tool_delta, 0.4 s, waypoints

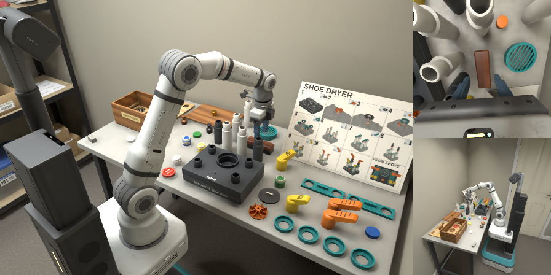R 189 667 1026, 1 100 1, 60 -1 80, 55. Base. Camera 752, -2 55 83, 100 4 0

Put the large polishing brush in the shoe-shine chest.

R503503546500500500500
